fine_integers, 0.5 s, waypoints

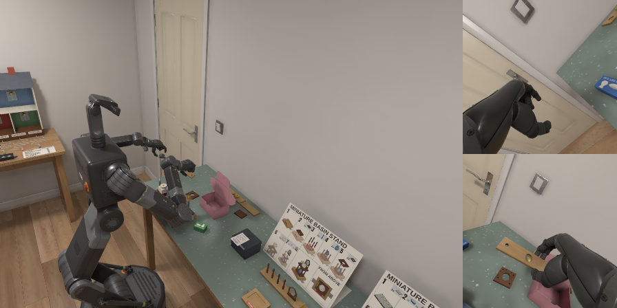R 470 -3 225, 33 16 -93, 93 12 35, 25, tips 15 27 124, 24 68 125, 7 68 124, -10 43 56, -22 42 51. L 497 421 153, 35 13 -93, -93 18 -32, 32, tips 15 -14 124, 15 -79 125, 6 -43 74, -10 -40 66, -21 -39 59. Base. Camera -311 -1277 1167, 58 66 -47, 78 -62 8
46968,-327,22455,19274,22360,5194,2543,1510,2744,12381,2422,6763,12503,651,6812,12421,-1002,4319,5562,-2208,4219,5073,49672,42101,15344,-18068,21075,-1797,3174,1531,-1423,12393,1505,-7881,12517,627,-4313,7393,-993,-4010,6595,-2108,-3932,5919,0,0,0

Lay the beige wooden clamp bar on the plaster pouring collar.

46961,-182,22467,19272,22346,5163,1087,1607,3943,12055,2274,6134,12320,595,6226,12289,-1013,4337,5547,-2171,4227,5080,49663,42335,15237,-18087,21082,-1826,3220,1533,-1351,12396,1508,-7908,12518,628,-4352,7362,-999,-4053,6569,-2160,-3932,5910,-5729,10567,-2491
